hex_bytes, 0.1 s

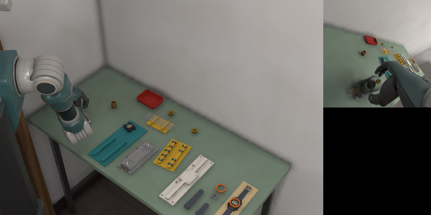R -406 1325 1456, -1 100 2, 100 1 9, 58, tips 14 10 124, 24 83 125, 7 83 125, -10 39 63, -22 40 56. Base. Camera 2241, -1 68 74, 100 2 0

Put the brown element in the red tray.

8068067157F98BD7D763180080080080080080080080080080080080080080280C800800800
